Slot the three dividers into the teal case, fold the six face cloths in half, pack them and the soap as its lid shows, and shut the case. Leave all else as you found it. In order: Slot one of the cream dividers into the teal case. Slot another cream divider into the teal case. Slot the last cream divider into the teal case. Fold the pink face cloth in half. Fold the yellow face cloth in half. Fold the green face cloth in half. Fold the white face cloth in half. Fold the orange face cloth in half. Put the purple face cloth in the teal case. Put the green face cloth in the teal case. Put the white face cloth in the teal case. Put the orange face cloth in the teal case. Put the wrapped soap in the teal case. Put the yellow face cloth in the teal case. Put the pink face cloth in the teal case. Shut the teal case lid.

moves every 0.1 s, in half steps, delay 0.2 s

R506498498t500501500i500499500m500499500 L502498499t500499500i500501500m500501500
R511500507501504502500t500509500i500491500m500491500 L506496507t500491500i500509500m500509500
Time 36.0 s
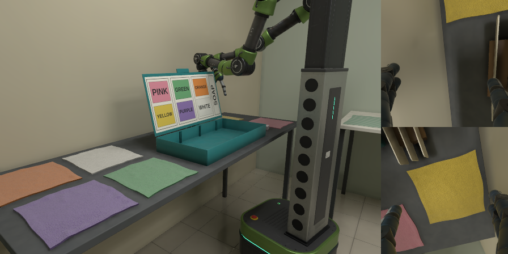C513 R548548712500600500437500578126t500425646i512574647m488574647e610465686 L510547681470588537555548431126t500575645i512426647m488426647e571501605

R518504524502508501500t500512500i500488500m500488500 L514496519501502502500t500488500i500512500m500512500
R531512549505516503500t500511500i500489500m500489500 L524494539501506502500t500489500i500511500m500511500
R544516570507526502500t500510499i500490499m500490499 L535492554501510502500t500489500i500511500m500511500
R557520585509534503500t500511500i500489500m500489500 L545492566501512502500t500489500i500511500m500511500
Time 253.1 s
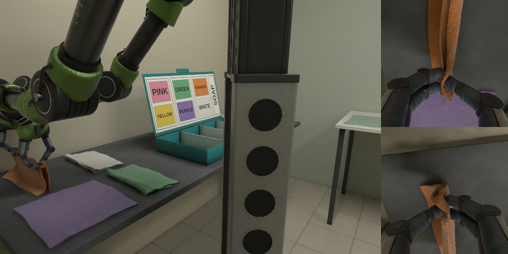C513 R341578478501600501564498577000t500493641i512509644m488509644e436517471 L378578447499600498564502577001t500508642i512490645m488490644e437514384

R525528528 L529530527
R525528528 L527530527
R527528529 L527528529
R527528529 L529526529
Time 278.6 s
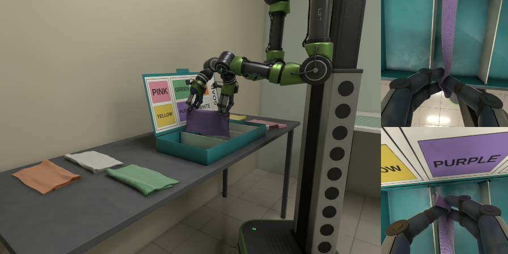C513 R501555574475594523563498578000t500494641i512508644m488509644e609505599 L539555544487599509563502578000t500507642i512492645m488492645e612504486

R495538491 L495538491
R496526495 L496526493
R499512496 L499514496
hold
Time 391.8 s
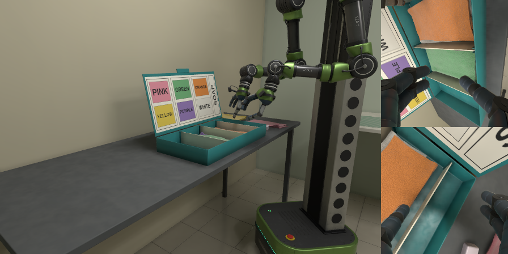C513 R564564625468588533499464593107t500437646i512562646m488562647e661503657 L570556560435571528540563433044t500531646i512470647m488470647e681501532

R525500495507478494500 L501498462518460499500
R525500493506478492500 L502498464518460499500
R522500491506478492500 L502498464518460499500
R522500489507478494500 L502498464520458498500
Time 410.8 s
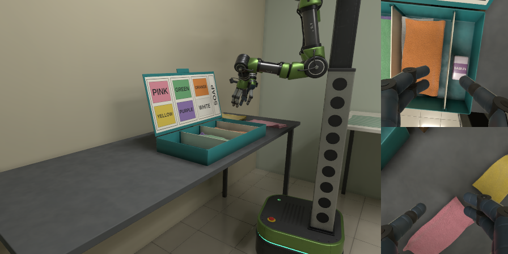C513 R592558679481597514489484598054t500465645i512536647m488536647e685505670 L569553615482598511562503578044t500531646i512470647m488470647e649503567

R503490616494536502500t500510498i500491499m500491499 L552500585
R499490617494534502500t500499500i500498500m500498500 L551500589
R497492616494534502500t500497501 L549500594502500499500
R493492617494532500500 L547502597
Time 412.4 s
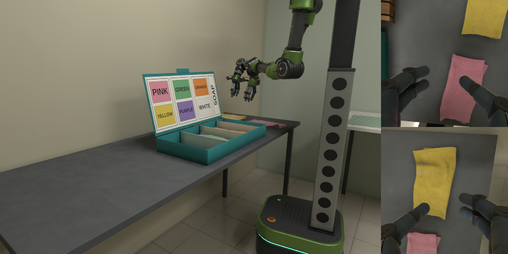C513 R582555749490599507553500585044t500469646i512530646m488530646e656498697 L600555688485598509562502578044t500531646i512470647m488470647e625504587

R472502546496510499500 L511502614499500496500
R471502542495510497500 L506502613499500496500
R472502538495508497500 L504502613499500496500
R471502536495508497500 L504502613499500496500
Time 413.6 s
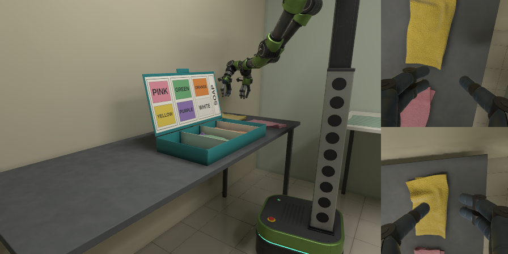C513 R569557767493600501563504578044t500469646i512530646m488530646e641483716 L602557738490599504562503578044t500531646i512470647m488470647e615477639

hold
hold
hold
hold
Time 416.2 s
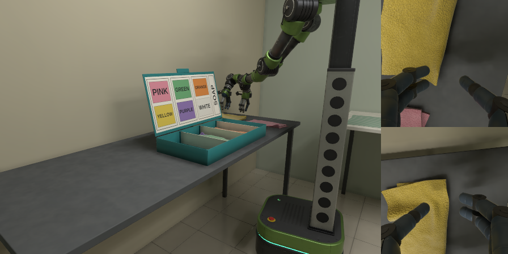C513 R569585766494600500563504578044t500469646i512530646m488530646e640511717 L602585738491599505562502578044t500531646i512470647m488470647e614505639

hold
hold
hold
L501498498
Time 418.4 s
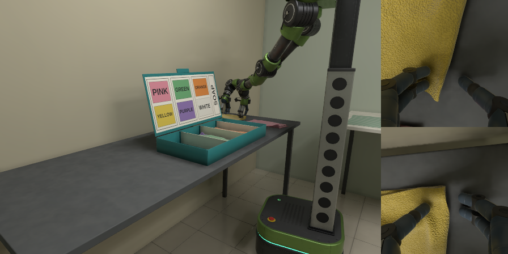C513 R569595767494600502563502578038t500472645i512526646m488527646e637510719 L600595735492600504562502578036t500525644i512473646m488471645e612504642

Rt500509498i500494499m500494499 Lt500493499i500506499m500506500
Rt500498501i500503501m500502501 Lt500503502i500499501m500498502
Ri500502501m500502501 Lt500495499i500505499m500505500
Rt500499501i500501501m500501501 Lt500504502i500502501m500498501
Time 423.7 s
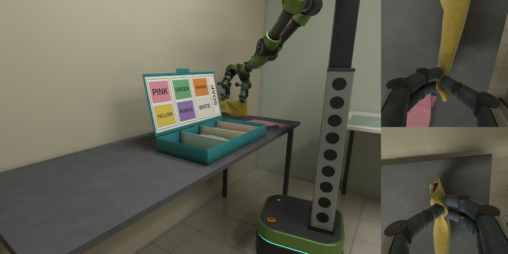C513 R569566767495600502563502578000t500491642i512508644m488508644e637480719 L600566736492600504562502578000t500503640i512489645m488485644e613475642

hold
hold
hold
hold
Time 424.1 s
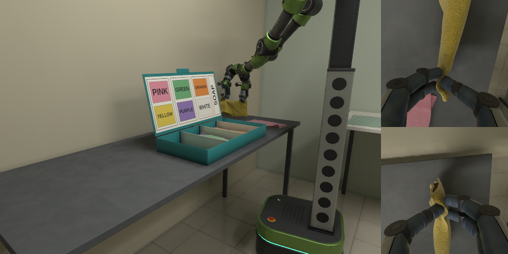C513 R569566767495600502563502578000t500491642i512508644m488508644e637480719 L600566735492600504562502578000t500503640i512489645m488485644e613475642

hold
hold
hold
hold
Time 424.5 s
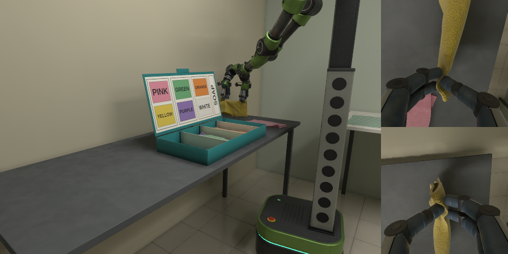C513 R569566767495600502563502578000t500491642i512508644m488508644e637480719 L600566735492600504562502578000t500503640i512489645m488485644e613475642

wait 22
R502490487 L502490485500502500500
R505482474502502501500 L503482474
R506470458503504503500 L505470455501504502500
R509462445505506503500 L506462442502504501500
R511458438506506505500 L507458431502506501500
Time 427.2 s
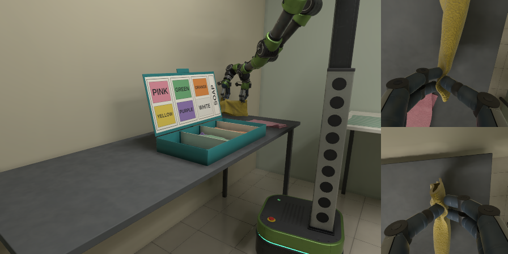C513 R569564765495600502563502578000t500491642i512508644m488508644e641485714 L601564733492600504563502578000t500503640i512489645m488485644e614481635

R510460435506506505500 L504460430501506502500
R510464435506506505500 L504464430500506500500
R510468435505506503500 L505468432500506500500
R510470435505506503500 L504470430500508500500
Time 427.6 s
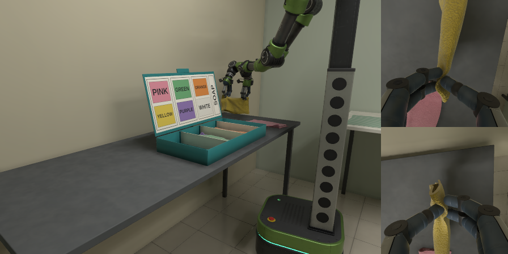C513 R570557755492600506566501575000t500491642i512508644m488508644e649494703 L601557722491599506566501575000t500503640i512489645m488485644e617492621

R511472432506508505500 L506472427501508502500
R511474430506508505500 L505474425501508502500
R510476428506508505500 L507476425501506502500
R510476428506506505500 L505476425501506502500
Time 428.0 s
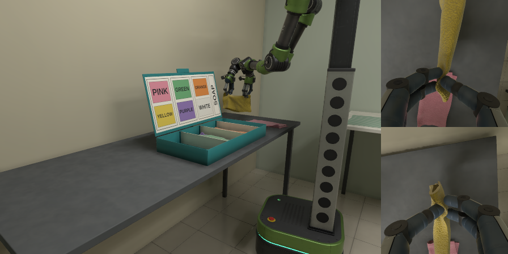C513 R572552744490599510569500572000t500491642i512508644m488508644e656500693 L602552711491599507569501573000t500503640i512489645m488485644e619498609

R511478430506506505500t500521488 L505478425501506502500
R511478430506506505500 L505480425500508500500
R511478430506508505500i500482491 L505480425500508500500
R511480430506508505500 L505480425500508500500
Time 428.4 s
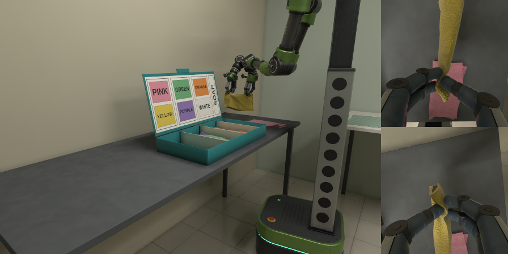C513 R574549732488598514572499570000t500492642i512508644m488508644e663503684 L603548698490599508571501570000t500503640i512489645m488485644e621502597

R510482428506508505500 L507482425501506502500
R510484428506506505500 L507484425501506502500
R510484428506506505500 L506484423501506502500
R511486430506506505500 L504486424501508502500
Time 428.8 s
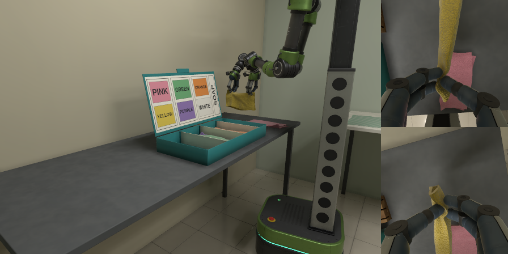C513 R575545720486597518575498566000t500492642i512507644m488508644e670505677 L604545685490599509574501567000t500503640i512489645m488485644e624505586

R510486428506508505500 L504486424501508502500i500522490
R510488428506508505500 L505488425500508500500
R512488428506508505500 L507490425500508500500
R512490428506506507500t500521488m500481491 L507492425501506502500
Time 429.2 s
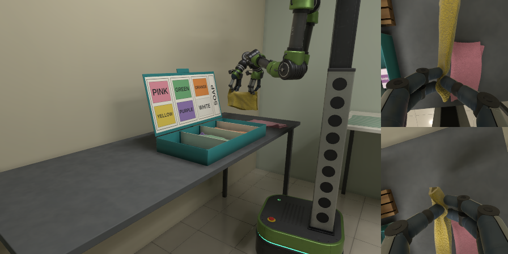C513 R577543708485596522578498563000t500492642i512507644m488508644e677506673 L604543672489599511577501563000t500503640i512489645m488485644e628506575

R511492430506506507500 L507492425501506502500m500515494
R510496443506506505500 L507494438501506502500
R508496456t500521488 L505496453
R503498476 L505498474
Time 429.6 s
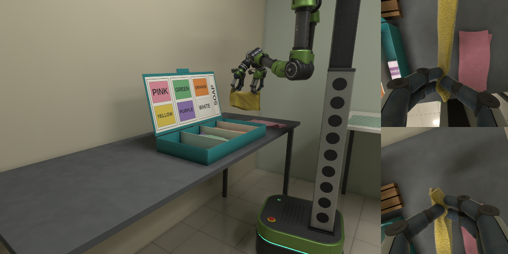C513 R578541696483595526580498560000t500492641i512507644m488508645e685506670 L605541660489599512580501560000t500503641i512489645m488485644e633505565

hold
R501500498
hold
hold
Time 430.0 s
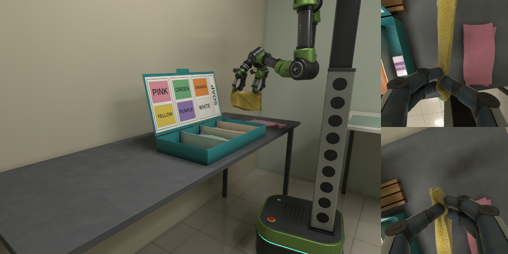C513 R579541692483595527581498559000t500492641i512507644m488508645e686505670 L605541655489599512581502559000t500503641i512489645m488485644e634505562

L501498498
hold
B499502504
B494506518
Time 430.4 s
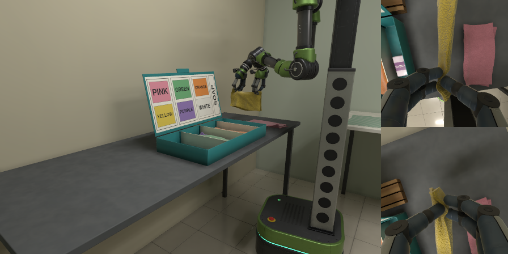C513 R579541692483595527581498559000t500492641i512507644m488508645e686505670 L605541655489599512581502559000t500503641i512489645m488485644e634505563

B488511536
B483515551
B481518560
B480519562
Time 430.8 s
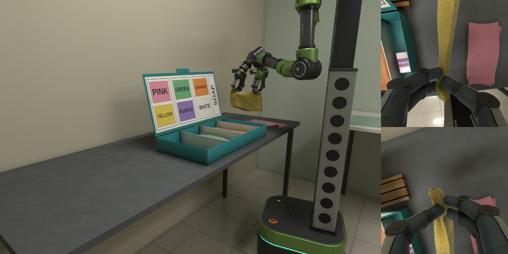C513 R575542681481595525577498564000t500492641i512507644m488507645e683505666 L604541647488599510576502565000t500503641i512489645m488485644e641505553

B482517555
B486513542
B493507524
B499504508
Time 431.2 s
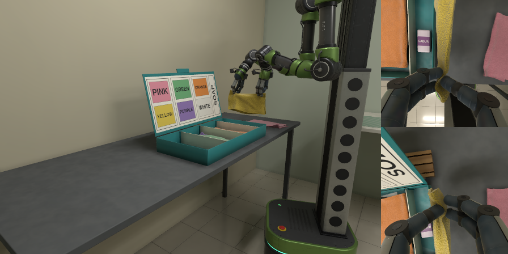C513 R569541652477595523565498576000t500492641i512507644m488507645e677505657 L603541623487599509564501577000t500503641i512489645m488485644e655505540

B503506500
B507513499
B511520500
B514528500
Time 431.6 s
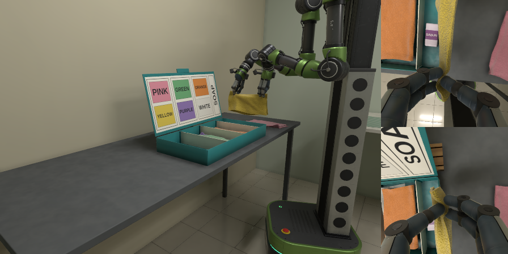C513 R568541648476595521563499578000t500492641i512507644m488507644e675505654 L603541620486599508562502578000t500503641i512489645m488485644e654505536

B516535500
B519541500
B522546500
B525551500
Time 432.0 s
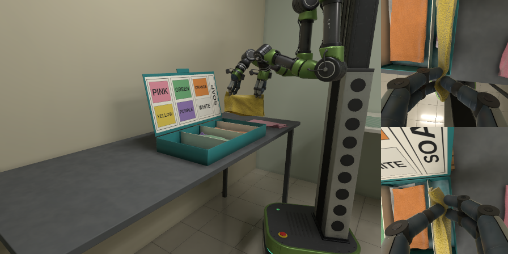C513 R558541636476595521563498578000t500492641i512507644m488507644e665505642 L594541608486599508562502578000t500503641i512489645m488485644e644505524

B527555500
B529559500
L501500496 B530562500
B531564500
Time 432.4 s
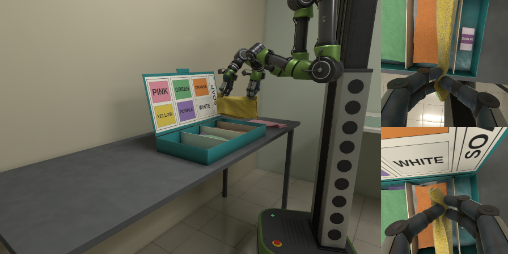C513 R543541617476595521563498578000t500492641i512507644m488507644e649505622 L578541589486599508562502578000t500503641i512489645m488485644e628505504

B532565500
R502498499501500502500 B532565500
B532565500
B531564500
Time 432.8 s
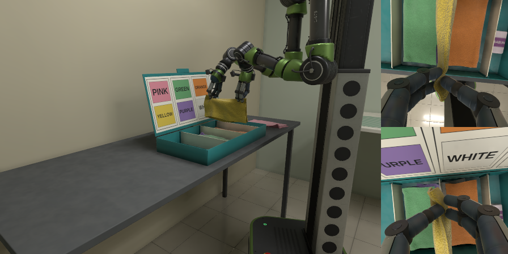C513 R524541593476595521563498578000t500492641i512507644m488507644e630505598 L559541565486599509562502578000t500503641i512489645m488485644e609505480

B530562500
B528559501
B527556501
B525551500
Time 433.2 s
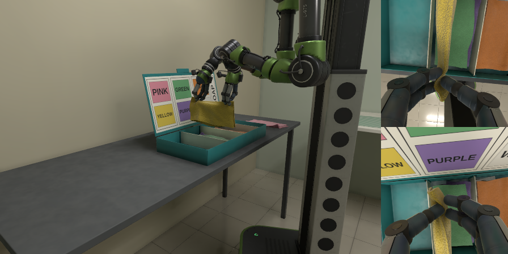C513 R505541569476595522563498578000t500492641i512507644m488507644e612505575 L540541541486599509562502578000t500503641i512489645m488485644e591505457

B523546500
B520541500
B517535500
B513528500
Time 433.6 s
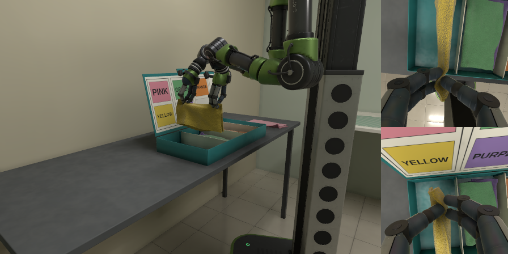C513 R490541550476595522563498578000t500492641i512507644m488507644e598505557 L525541522487599509562502579000t500503641i512489645m488485644e576505439

B510521500
B507514500
B503507500
hold
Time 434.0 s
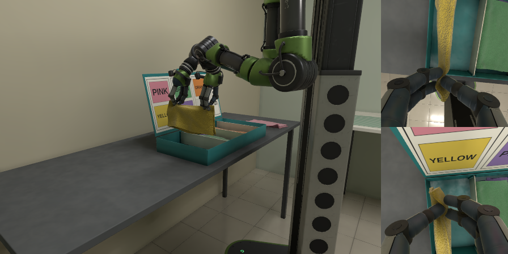C513 R482541541476595522563498578000t500492641i512507644m488507644e591505549 L518541513486599509562502579000t500503641i512489645m488485644e570505431

hold
hold
hold
hold
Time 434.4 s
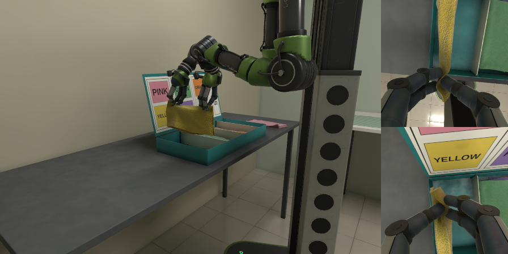C513 R482541540475595521563499578000t500492641i512507644m488507644e591505548 L517541512486599508562502579000t500503641i512489645m488485644e570505430

hold
hold
hold
hold
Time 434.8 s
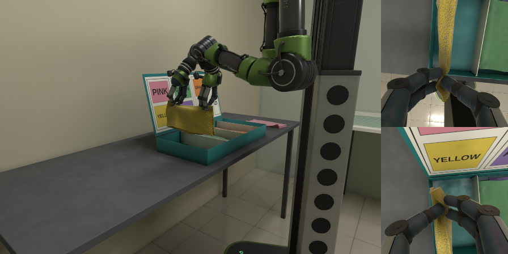C513 R482541540476595521563498578000t500492641i512507644m488507644e591505548 L517541512486599508562502579000t500503641i512489645m488485644e570505431

hold
hold
R493506506 L493506506
R487514514501500502500 L487514514
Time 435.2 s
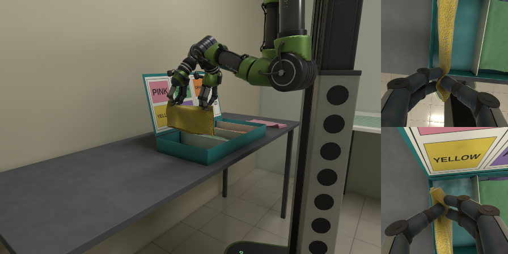C513 R482541540475595521563499578000t500492641i512507644m488507644e591505548 L517541512486599508562502579000t500503641i512489645m488485644e570505431

R483530520 L483530520
R483544520503500503500 L482544518
R487554512 L488556510500502500500
R492558502 L492558502
